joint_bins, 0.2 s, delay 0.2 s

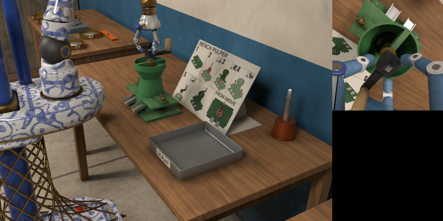R joints -34 14 -25 110 7 58 -97, 454 81 1054, -1 -1 -100, -22 98 -1, 49, tips 0 -33 146, 28 16 146, -28 16 146. Torso joints 571. Base. Camera -77 -1374 1564, 34 82 -46, 92 -39 -1

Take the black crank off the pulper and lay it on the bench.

129 127 128 130 129 125 125 65 128 130 128 126 127 128 130 127 128 128 128 128 128
